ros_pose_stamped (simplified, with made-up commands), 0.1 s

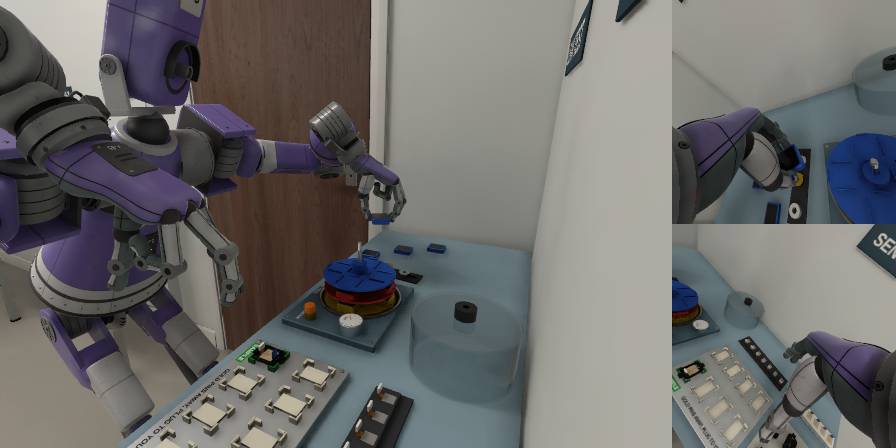R 447 -230 1033, -1 0 -100, 94 35 -1, 96, tips 15 -12 123, 24 105 124, 6 106 125, -10 40 67. L 455 284 961, 0 1 -100, -88 -47 -1, 33, tips 15 -22 124, 23 -70 125, 7 -71 125, -10 -42 56. Base. Camera 734 -423 1193, -46 83 -31, 88 48 -2
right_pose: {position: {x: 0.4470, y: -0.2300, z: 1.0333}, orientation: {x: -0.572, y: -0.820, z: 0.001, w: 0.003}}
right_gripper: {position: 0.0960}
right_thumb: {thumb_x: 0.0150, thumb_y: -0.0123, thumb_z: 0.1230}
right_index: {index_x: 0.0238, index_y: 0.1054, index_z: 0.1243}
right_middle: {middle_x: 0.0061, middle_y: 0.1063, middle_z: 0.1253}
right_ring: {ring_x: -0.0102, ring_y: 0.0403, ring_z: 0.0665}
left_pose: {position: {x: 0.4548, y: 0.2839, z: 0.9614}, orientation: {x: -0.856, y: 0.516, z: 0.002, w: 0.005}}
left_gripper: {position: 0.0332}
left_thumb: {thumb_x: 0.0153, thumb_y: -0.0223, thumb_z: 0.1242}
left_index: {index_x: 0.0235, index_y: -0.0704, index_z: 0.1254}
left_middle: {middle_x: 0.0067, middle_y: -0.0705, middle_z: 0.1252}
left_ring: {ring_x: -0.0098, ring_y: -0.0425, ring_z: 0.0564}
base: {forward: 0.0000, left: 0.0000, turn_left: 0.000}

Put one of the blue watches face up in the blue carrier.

right_pose: {position: {x: 0.4470, y: -0.2300, z: 1.0334}, orientation: {x: -0.572, y: -0.820, z: 0.001, w: 0.003}}
right_thumb: {thumb_x: 0.0149, thumb_y: -0.0120, thumb_z: 0.1231}
right_index: {index_x: 0.0231, index_y: 0.1056, index_z: 0.1243}
right_middle: {middle_x: 0.0059, middle_y: 0.1063, middle_z: 0.1253}
right_ring: {ring_x: -0.0102, ring_y: 0.0403, ring_z: 0.0664}
left_pose: {position: {x: 0.4560, y: 0.2180, z: 0.9614}, orientation: {x: -0.798, y: 0.603, z: 0.001, w: 0.001}}
left_gripper: {position: 0.0185}
left_thumb: {thumb_x: 0.0163, thumb_y: -0.0366, thumb_z: 0.1209}
left_index: {index_x: 0.0226, index_y: -0.0631, index_z: 0.1242}
left_middle: {middle_x: 0.0064, middle_y: -0.0632, middle_z: 0.1231}
left_ring: {ring_x: -0.0098, ring_y: -0.0431, ring_z: 0.0557}
base: {forward: -0.0001, left: 0.0000, turn_left: 0.000}
